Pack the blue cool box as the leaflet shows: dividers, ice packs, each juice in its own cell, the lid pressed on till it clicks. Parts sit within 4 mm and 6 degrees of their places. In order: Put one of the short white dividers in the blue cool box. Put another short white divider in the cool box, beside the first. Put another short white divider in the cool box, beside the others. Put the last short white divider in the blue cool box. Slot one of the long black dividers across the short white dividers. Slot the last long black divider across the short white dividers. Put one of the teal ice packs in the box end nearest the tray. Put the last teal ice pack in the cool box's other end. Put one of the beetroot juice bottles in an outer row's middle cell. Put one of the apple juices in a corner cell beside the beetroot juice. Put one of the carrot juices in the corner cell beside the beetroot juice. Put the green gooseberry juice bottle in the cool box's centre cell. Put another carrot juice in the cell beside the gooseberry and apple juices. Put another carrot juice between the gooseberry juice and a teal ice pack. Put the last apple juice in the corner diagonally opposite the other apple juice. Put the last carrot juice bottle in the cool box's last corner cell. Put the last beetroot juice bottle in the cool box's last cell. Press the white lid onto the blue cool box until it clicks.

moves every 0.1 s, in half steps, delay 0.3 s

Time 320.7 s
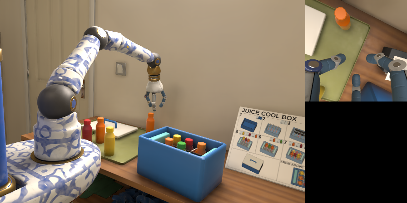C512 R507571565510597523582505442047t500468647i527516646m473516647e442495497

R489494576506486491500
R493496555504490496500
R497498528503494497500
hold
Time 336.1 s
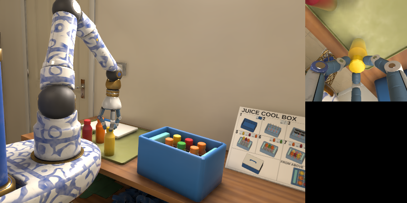C512 R455590513495600495598504483028t500479646i520512646m481511646e421471471

R500450500
R499430499
R500414500t500520490i474485484m524487485
R500402500t500523488i471483481m527485482
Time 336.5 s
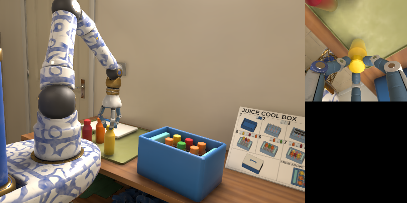C512 R455585513495600495598504483027t500479646i520512646m481511646e421468467

R501394499t500525486i469481478m530483479
R503392497t500526485i468481477m531483478
R510398493
R535424473
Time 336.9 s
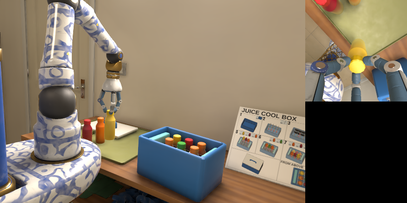C512 R455564513495600495598504483027t500480646i519512646m481511646e424462453

R562452452
R578476439
R583492436
R585498435499498499500
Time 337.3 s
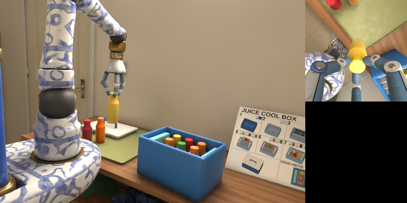C512 R463547507495600495598504483027t500480646i519512646m482511646e430460441

R586498433
R586498433
R587500435
R587500435e497506540
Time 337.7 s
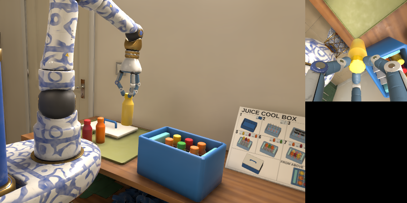C512 R481546492495600495599504484027t500480646i519512646m482511646e434460436

R585498435e499508555
R585498435e512512562
R589498433
R589498433497498497500
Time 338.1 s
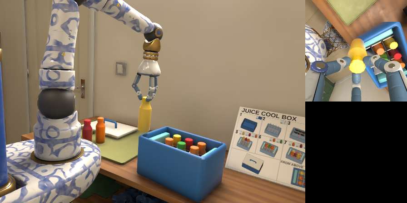C512 R500546478494600495599505484027t500480646i519512646m482511646e434461444

R587500435
R585500435
R583500436
R569498447
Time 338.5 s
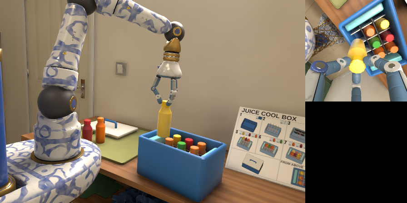C512 R519546463495600495599505484027t500480646i519512646m482511646e443465457

R549498462
R525500480
hold
Rt500525486i467480476m532483477
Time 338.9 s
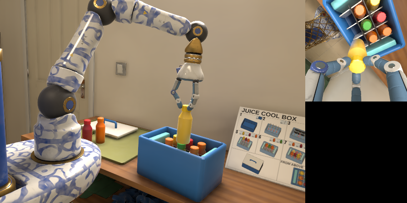C512 R534545451495600495599505484027t500480646i519512646m482511646e456470461

hold
R500500500
R499516501500500497500
R496536501503500494500
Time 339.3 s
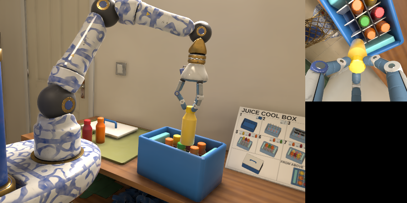C512 R535546450495600494599504484027t500480646i520512646m482511646e457471461

R497552503
R499560501e511514520
R500552500
R500536500
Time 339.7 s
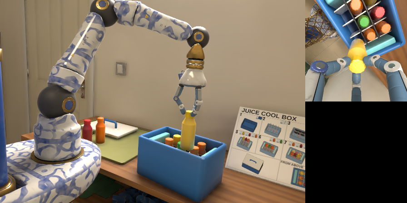C512 R534553451498600496599502484027t500480646i520512646m482511645e457471461

R499526499
R500522500
R500512500
hold
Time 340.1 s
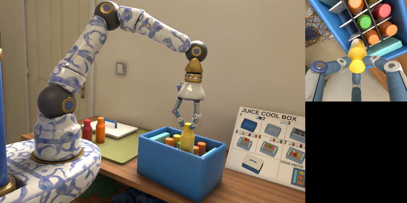C512 R534563451498600496599502484027t500480646i520512646m482511645e459473464

hold
hold
R500522500
R501550499
